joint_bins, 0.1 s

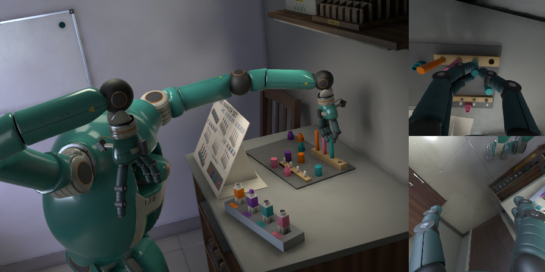R joints 30 125 19 119 135 -96 -47, 307 -314 346, 0 0 -100, 0 100 0, 126, tips 0 -75 146, 12 74 147, -12 74 147. L joints 96 69 -84 41 -80 80 -53, 610 538 116, 7 8 -99, 69 -72 -1, 5, tips 0 11 145, 12 -10 146, -12 -11 146. Torso joints 441. Base. Camera 861 -1082 832, -40 84 -37, 92 37 -14

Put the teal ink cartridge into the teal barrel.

128 128 128 128 128 128 128 255 128 128 128 128 128 128 128 128 128 131 129 128 128 127 131 128 0 128 128 128 128 128 128 128 128 128 128 128 128 128
